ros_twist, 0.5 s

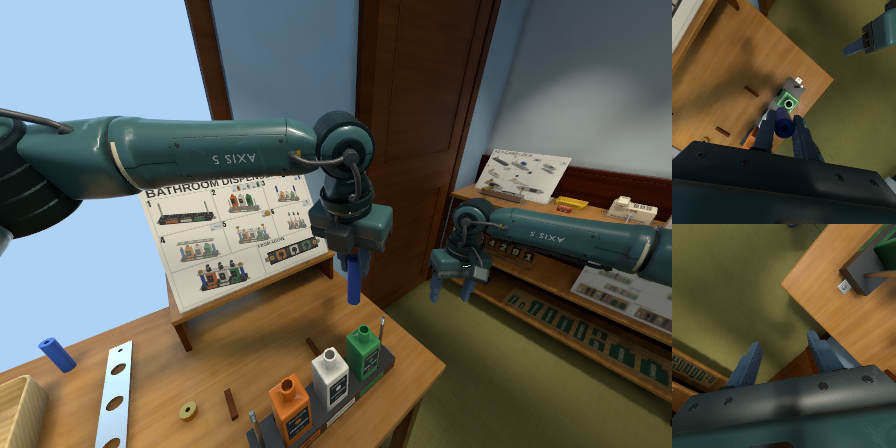R 483 -318 153, 0 -1 -100, 6 100 -1, 63. L 422 -75 308, 19 -15 -97, -56 -83 2, 23. Base. Camera 120 -10 546, 88 -9 -46, -11 -99 0

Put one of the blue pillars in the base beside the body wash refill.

right_twist: {linear: {x: 0.000, y: 0.000, z: 0.000}, angular: {x: 0.00, y: 0.00, z: 0.00}}
right_gripper: {position: 0.063}
left_twist: {linear: {x: 0.040, y: -0.131, z: -0.126}, angular: {x: -0.01, y: -0.03, z: -0.25}}
left_gripper: {position: 0.000}
cmd_vel: {linear: {x: 0.000, y: 0.000}, angular: {z: 0.000}}
